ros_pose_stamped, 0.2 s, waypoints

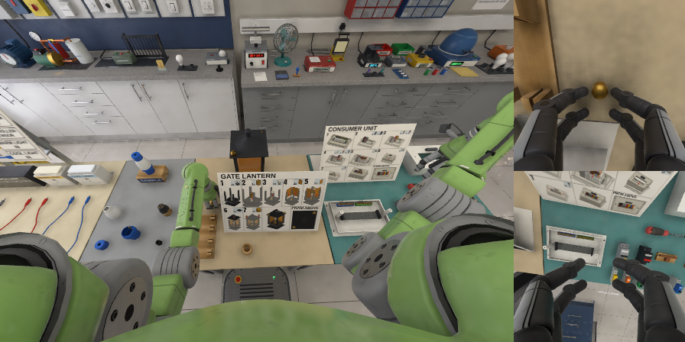R 402 -607 312, 0 1 -100, 19 -98 0, 39, tips 18 -27 147, 18 28 146, -18 28 146, -18 -28 146. L 458 181 18, 0 -11 -99, 100 5 0, 31, tips 18 23 146, 18 -24 147, -18 -23 147, -18 23 146. Base. Head -2 56. Camera 104 -5 798, 56 -2 -83, -4 -100 0
right_pose: {position: {x: 0.4023, y: -0.6072, z: 0.3125}, orientation: {x: -0.996, y: -0.094, z: -0.003, w: 0.002}}
right_gripper: {position: 0.0390}
right_thumb: {thumb_x: 0.0184, thumb_y: -0.0275, thumb_z: 0.1468}
right_index: {index_x: 0.0184, index_y: 0.0275, index_z: 0.1461}
right_middle: {middle_x: -0.0184, middle_y: 0.0275, middle_z: 0.1463}
right_ring: {ring_x: -0.0184, ring_y: -0.0279, ring_z: 0.1462}
left_pose: {position: {x: 0.4580, y: 0.1814, z: 0.0180}, orientation: {x: 0.687, y: 0.724, z: -0.038, w: 0.039}}
left_gripper: {position: 0.0308}
left_thumb: {thumb_x: 0.0182, thumb_y: 0.0231, thumb_z: 0.1462}
left_index: {index_x: 0.0184, index_y: -0.0236, index_z: 0.1465}
left_middle: {middle_x: -0.0184, middle_y: -0.0233, middle_z: 0.1467}
left_ring: {ring_x: -0.0184, ring_y: 0.0233, ring_z: 0.1461}
base: {forward: 0.0000, left: 0.0000, turn_left: 0.000}
head: {pan: -0.042, tilt: 0.980}

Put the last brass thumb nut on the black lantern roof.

right_pose: {position: {x: 0.4024, y: -0.6072, z: 0.3125}, orientation: {x: -0.996, y: -0.094, z: -0.002, w: 0.002}}
right_gripper: {position: 0.0394}
right_middle: {middle_x: -0.0184, middle_y: 0.0272, middle_z: 0.1464}
right_ring: {ring_x: -0.0184, ring_y: -0.0272, ring_z: 0.1464}
left_pose: {position: {x: 0.4582, y: 0.1814, z: 0.0181}, orientation: {x: 0.687, y: 0.724, z: -0.038, w: 0.039}}
left_gripper: {position: 0.0224}
left_thumb: {thumb_x: 0.0182, thumb_y: 0.0173, thumb_z: 0.1453}
left_index: {index_x: 0.0184, index_y: -0.0154, index_z: 0.1445}
left_middle: {middle_x: -0.0184, middle_y: -0.0156, middle_z: 0.1447}
left_ring: {ring_x: -0.0184, ring_y: 0.0156, ring_z: 0.1446}
